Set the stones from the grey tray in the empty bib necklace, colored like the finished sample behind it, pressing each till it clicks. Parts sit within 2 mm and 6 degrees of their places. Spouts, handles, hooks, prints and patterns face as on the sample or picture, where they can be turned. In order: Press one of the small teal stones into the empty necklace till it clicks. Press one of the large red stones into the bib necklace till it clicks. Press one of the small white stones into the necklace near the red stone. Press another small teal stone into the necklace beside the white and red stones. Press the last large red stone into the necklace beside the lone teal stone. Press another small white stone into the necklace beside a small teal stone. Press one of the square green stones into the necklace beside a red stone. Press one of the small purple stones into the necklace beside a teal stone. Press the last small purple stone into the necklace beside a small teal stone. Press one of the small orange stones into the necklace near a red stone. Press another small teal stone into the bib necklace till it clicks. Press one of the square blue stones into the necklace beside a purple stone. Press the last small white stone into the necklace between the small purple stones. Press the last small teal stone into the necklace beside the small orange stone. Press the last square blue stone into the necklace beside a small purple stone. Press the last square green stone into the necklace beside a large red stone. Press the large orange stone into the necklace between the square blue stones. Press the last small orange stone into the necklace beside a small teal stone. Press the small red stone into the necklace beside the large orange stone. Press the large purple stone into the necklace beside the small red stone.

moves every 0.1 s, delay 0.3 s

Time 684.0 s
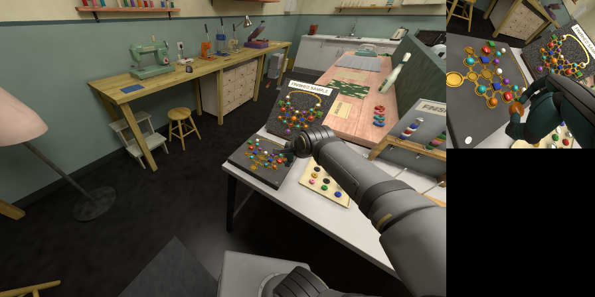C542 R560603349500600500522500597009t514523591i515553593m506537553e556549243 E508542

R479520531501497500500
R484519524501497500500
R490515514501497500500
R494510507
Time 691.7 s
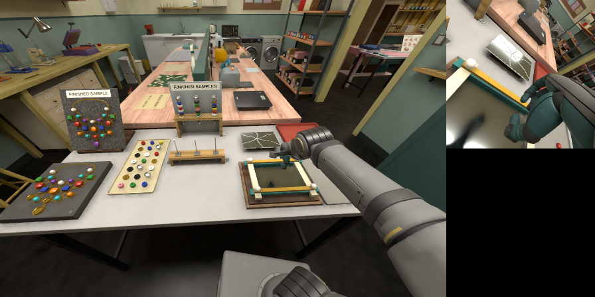C542 R556601343500600500518500598013t514521590i514558591m506536562e560551236 E508542

B495466468
B496473475
B497480482
B498487489
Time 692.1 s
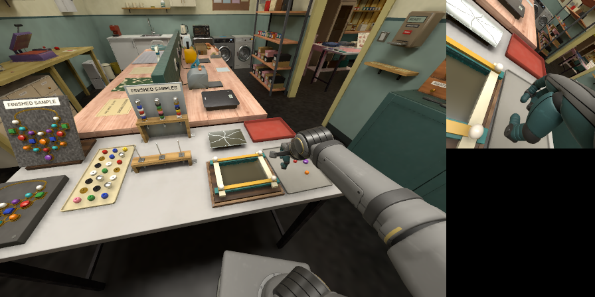C542 R556601343500600500518500598013t514521590i514558591m506536562e558551236 E508542

B499495495
hold
hold
hold
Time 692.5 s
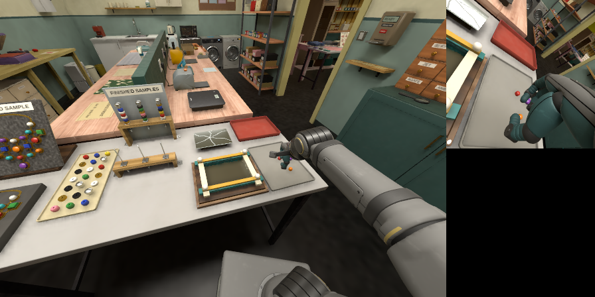C542 R556601344500600500518500598013t514521590i514558591m506536562e559551236 E508542

hold
R507507503
R516515508
R526524515
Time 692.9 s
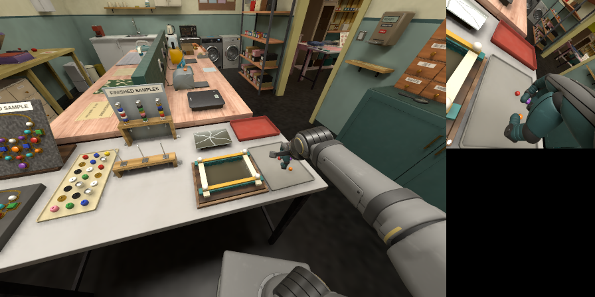C542 R557601344500600500518500598013t514521590i514558591m506536562e560551236 E508542

R531529518500500501500
R534532520
R533532519
R528529515
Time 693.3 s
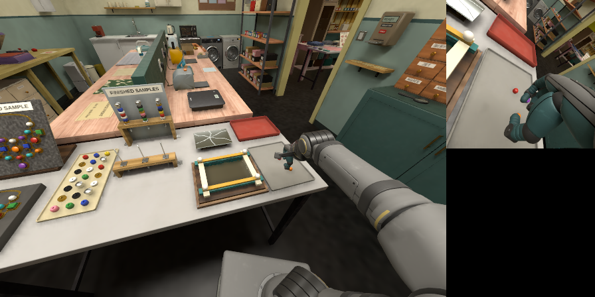C542 R565609349500600499518501598013t514521590i514558591m506536562e558549243 E508542

R521523511
R513517505
R506512501501500499500
R502506498
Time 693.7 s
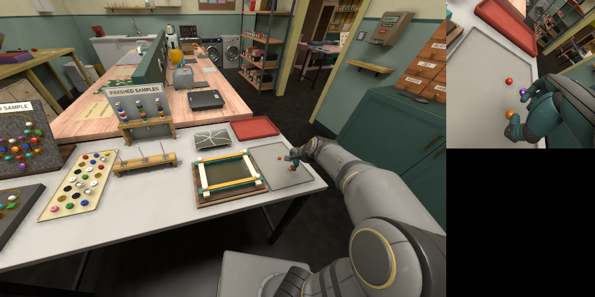C542 R576620357499600499518501598013t514521590i514558591m506536562e549548258 E508542

hold
hold
hold
hold
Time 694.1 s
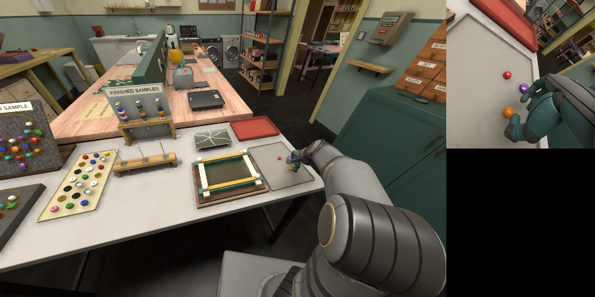C542 R578624358500600500518500598013t514521590i514558591m506536562e545549262 E508542

hold
R498497497
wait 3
R497504495
R497509495500501500500
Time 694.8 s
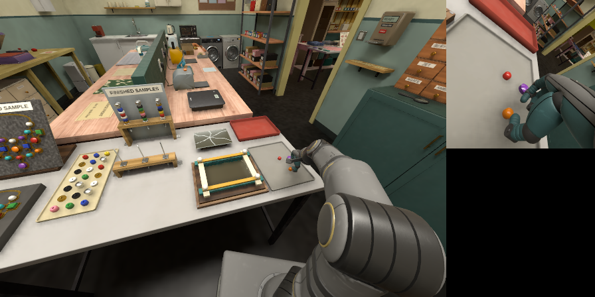C542 R578623358500600500518500598013t514521590i514558591m506536562e545549262 E508542

R497511495
R498509496t500502500i500498500
R498506497t500504500i500496500
R499503497i500496500
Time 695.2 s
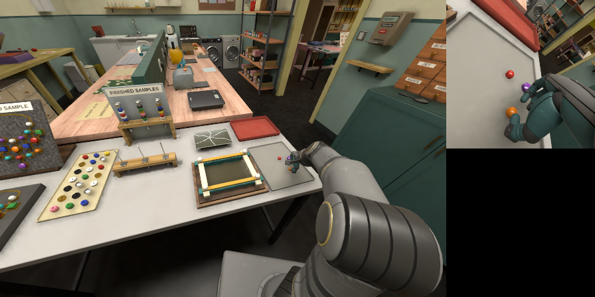C542 R578627358500600500519500598013t514521590i514558591m506536562e545549263 E508542

Rt500503500i500496500
R499499497i500496500
Rt500502500i500496500
Rt500502500i500496500
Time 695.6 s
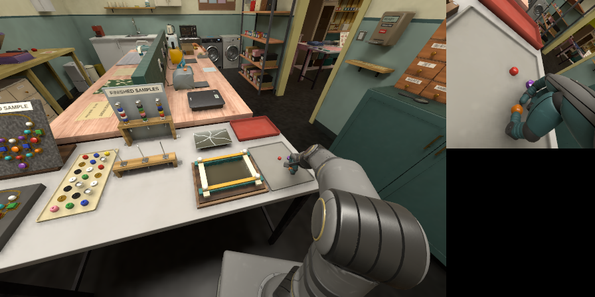C542 R578628358500600500519500598007t514525590i515554591m506536562e544549264 E508542

Rt500498500i500499500
R498498497t500501499i500498499m500500499
R498494496501499500500t501502498i501497498m500500498
R497489496t501504498
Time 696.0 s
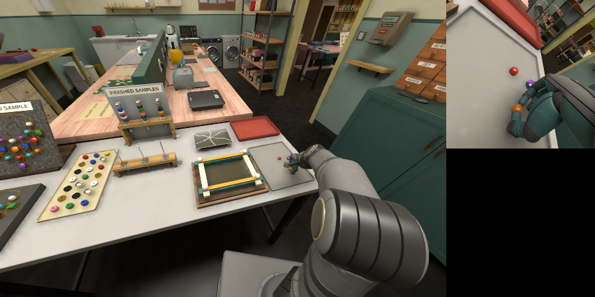C542 R578628358500600500519500598006t514525591i515551592m506536562e544549264 E508542

R492480494500498500500i501496499m500500498
R484473492499498500500t500504499m500500497
R470469489499497500500
R459468487m500500497
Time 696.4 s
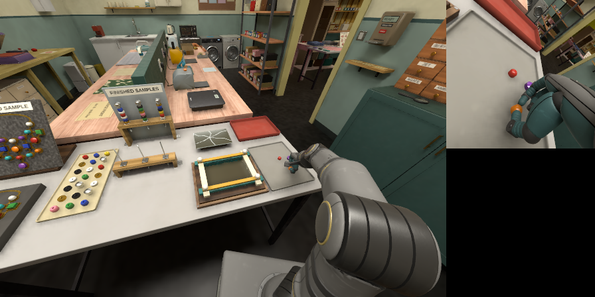C542 R577625358499600500517500599005t515526590i516550591m506536560e546548262 E508542

R452469486500498500500i500496498m500500497
R450471485500498500500t500505498i500495497
R449474487500498500500t501506498m500500498
R451476488500498500500i501494497m500501498
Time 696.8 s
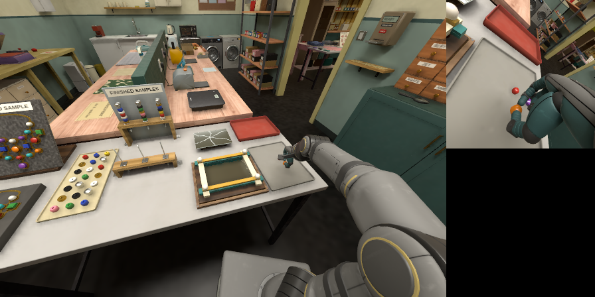C542 R564613355500600500514500599004t515526590i515550592m506536556e556548250 E508542

R460480490500498500500t501508496i502493496
R469484492i502492496
R482491494t500509496m500501499
Rt500506497i500495497
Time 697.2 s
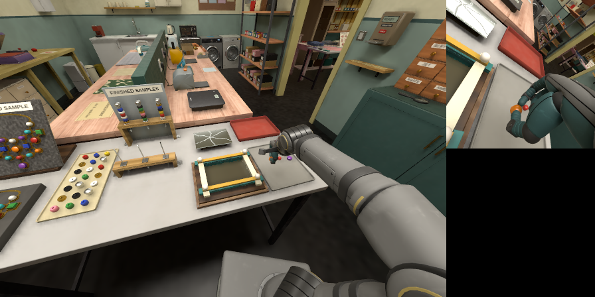C542 R546603352500600500511499599005t515526591i515550592m506537554e558549245 E508542

R499500497t500503498i500497498
R500501498500499500500
Rm500500501
Rt500504499
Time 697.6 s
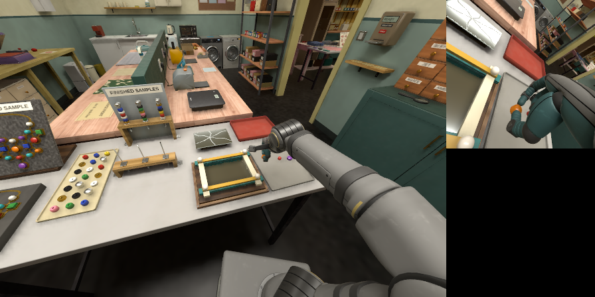C542 R542601351500600500511500599005t515526590i516550591m506538553e558549244 E508542

hold
hold
hold
R501502497
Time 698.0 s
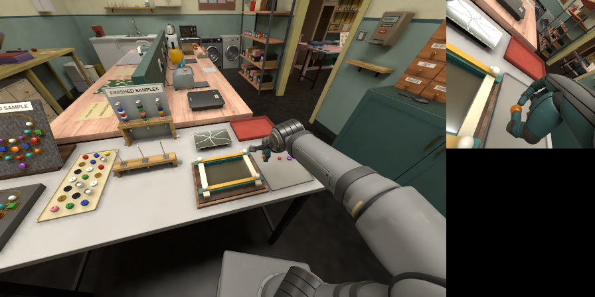C542 R542601351500600500510500599005t515526590i516550591m506538554e558549244 E508542

hold
hold
hold
hold
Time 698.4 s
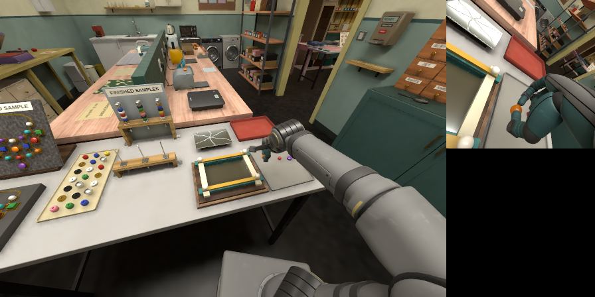C542 R542601351500600500510500599005t515526591i516550591m506538554e558549244 E508542

B500504503
B501511510
B502519517
B503526524
B504533531
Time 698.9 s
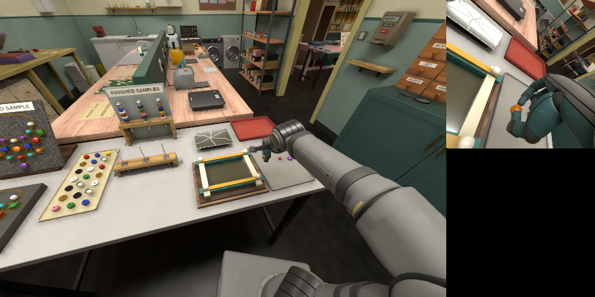C542 R542601351500600500510500599005t515526591i516550591m506538554e557549244 E508542

B505540537
B505546543
B505552548
B505557553
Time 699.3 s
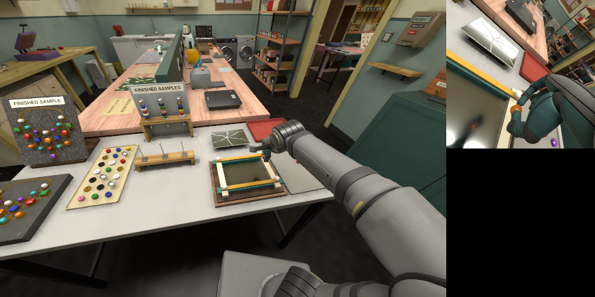C542 R542601351500600500510500599005t515526591i516550591m506538554e557549244 E508542

B505562557
B505566561
B505568564
B505570565
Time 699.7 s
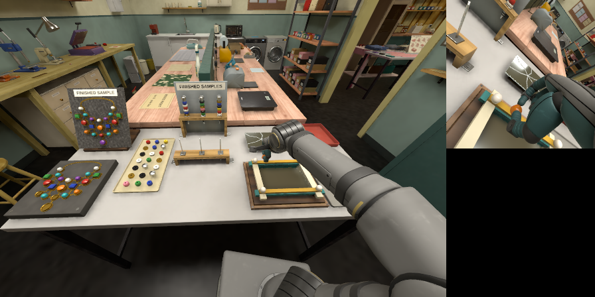C542 R542601351500600500510500599005t515526591i516550591m506538554e561549243 E508542

B505572566
B505572567
B505571567
B505570565
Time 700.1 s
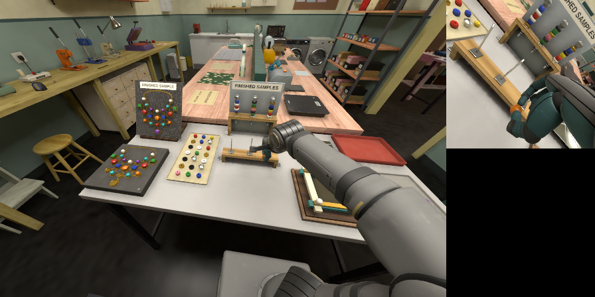C542 R542601350500600500510500599005t515526591i516550591m506538554e558549244 E508542

B505568563
Rt502504499i500497499 B505565560
B505561557
B505557553
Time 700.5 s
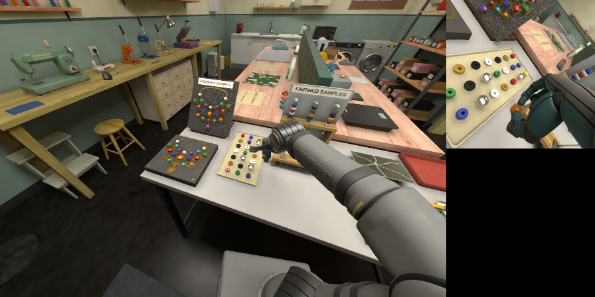C543 R542601350501600500510500599005t515526591i516550591m506538554e562549243 E508542

B505552548
Rt500504498i501495498 B505546542
R500501497500500501500 B504539536
B503532530
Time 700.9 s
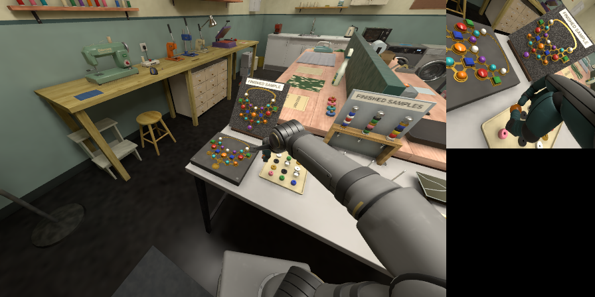C542 R542601350501600500510500599005t516527591i515550592m506538554e558549244 E508542

B503525524
B503518517
B502511510
hold
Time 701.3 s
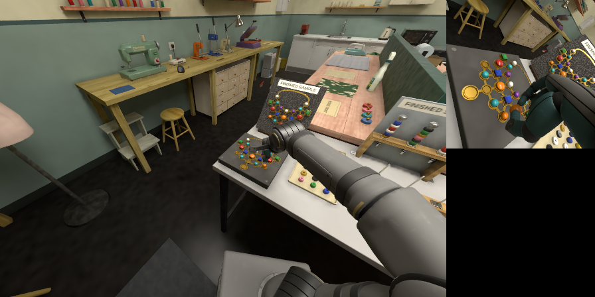C542 R542601350500600500510500599005t516526591i516550592m506538554e559549244 E508542

R501500497
hold
hold
hold
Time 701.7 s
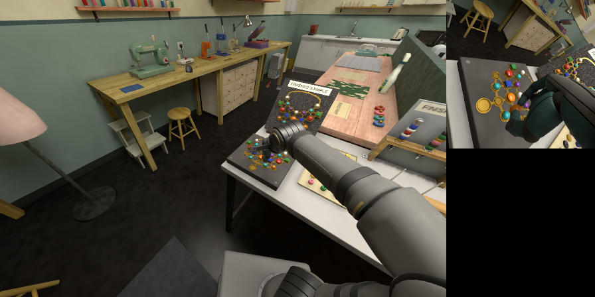C542 R542601351500600500510500599005t516526591i516550592m506538554e558549244 E508542

R496505506
R491510516500499500500
R485516528
R481519535500499500500
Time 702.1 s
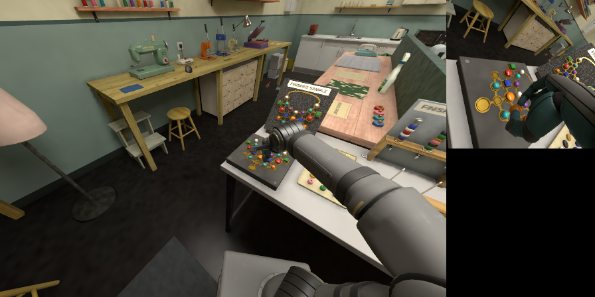C542 R541602352500600500510500599005t516526591i516550592m506538554e557549245 E508542

R479521539500499500500t499505498
R479521539501498500500t499506497i500495497
R482521533t500507497i501494497m500500499
R486519525501498500500t500508496i501493496
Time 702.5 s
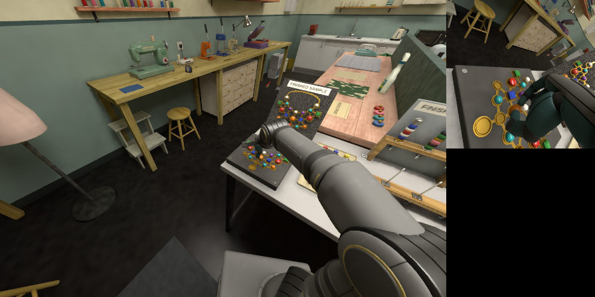C542 R534609366500600499508501600005t516526591i516550592m506538554e545548258 E508542

R491515516i501492496
R496511508i501493496
Rt500505498i501495498
Rt500504498i501496498
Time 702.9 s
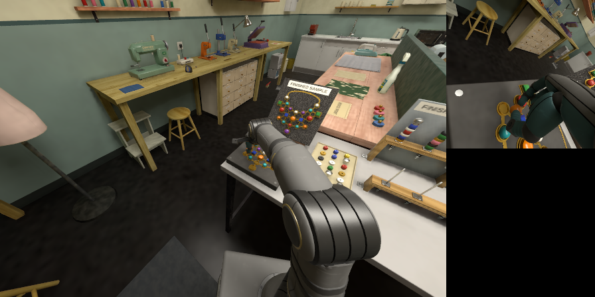C542 R530615376500600499506500600005t515526591i515550592m506538553e535551270 E508542

R500500497m500500501
hold
hold
hold
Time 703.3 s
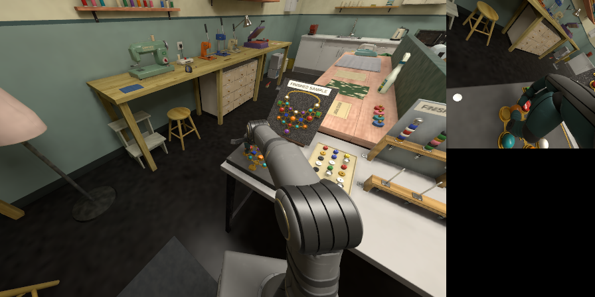C542 R529616377500600500506500600005t515526591i515550592m506538553e534552271 E508542

hold
R500499497
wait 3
R500505498t500505497i501495497
R499510498t500509496i501492496
R499512498t500511495i502490495
R500510497m500500499
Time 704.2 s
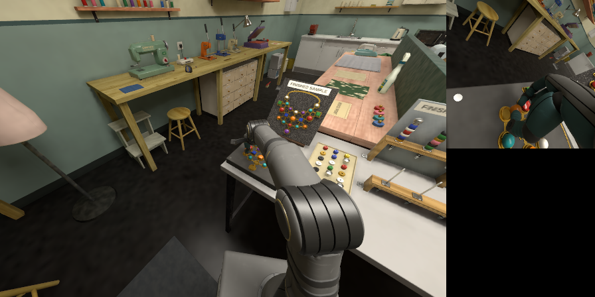C542 R529616377500600500506500600005t515526591i515550592m506538554e534552271 E508542

R500509497i502489494
R500509497
R500511498
R501515498t502514493i501488493
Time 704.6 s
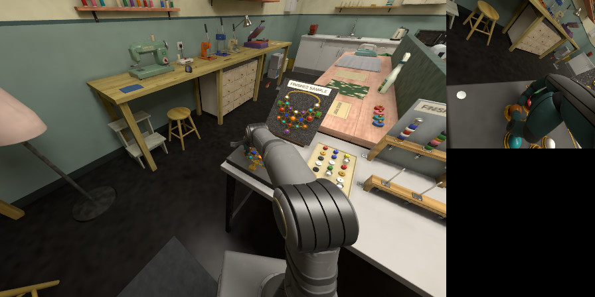C542 R529620377500600500506500600005t514527591i517550592m506538553e534552272 E508542

R501515498t503516492i502486492
Rt502518491i501484491
Rt502520490i501483490
Rt503522489i502481488
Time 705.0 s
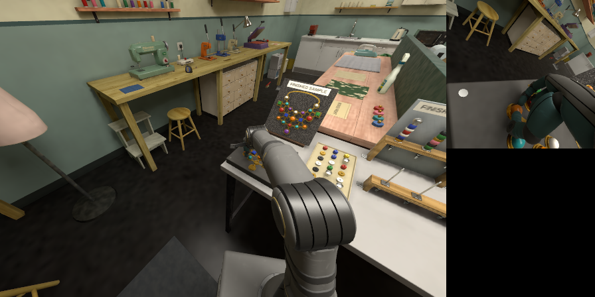C542 R529622378500600501506499600006t515526590i518549591m506538553e533553273 E508542

Ri503480488
R501510498t502512495i502489495
R501504498t501500500i500499500
R500501498t499499500i499501500
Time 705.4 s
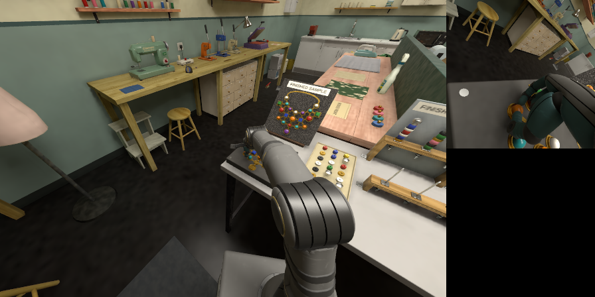C542 R529622378500600501506499600006t514526589i516550590m506538553e533553273 E508542

R499499498t498498500i498502500
R500496497t499497500i499503500
R501492496t500496501i500503500
R503487492i499505500m500499502
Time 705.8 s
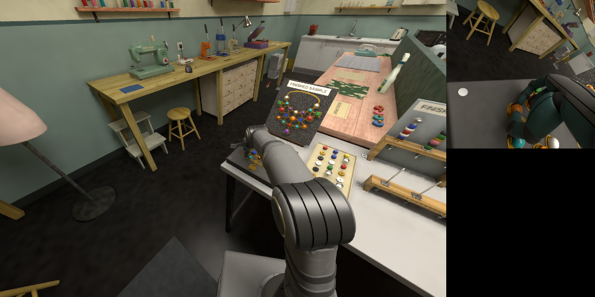C542 R529621377500600500506500600007t514525589i516550590m506538553e533552272 E508542

R506482486500501500500t501499501i499505501m500499505
R512478475500502500500m500498506
R517476464500503500500i499502501m500499506
R522477456500503500500
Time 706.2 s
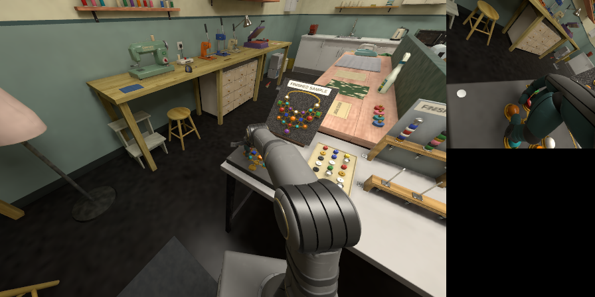C542 R530618376500600500506500600013t514521590i516555590m506537554e535551269 E508542

R525479452500503500500m499501503
R526482452500503500500
R524483454499503500500
R521485459499503500500
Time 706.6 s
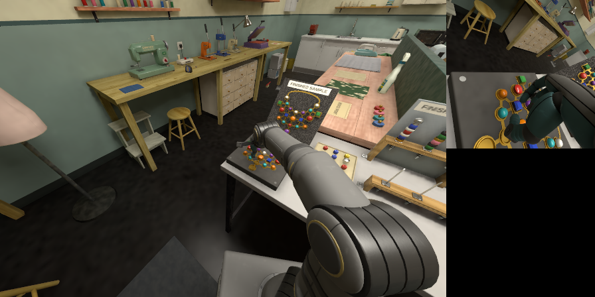C542 R538608361500600501510499599013t514521590i514557591m505536561e549548255 E508542

R517487467
R512491477
R506496487499501500500
hold
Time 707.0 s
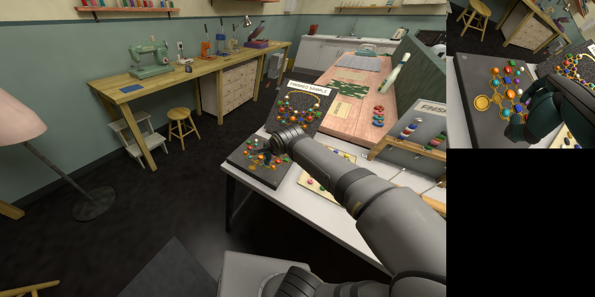C542 R545603348500600501513499599014t514521590i514558592m505537562e561550240 E508542

hold
hold
hold
R499501498
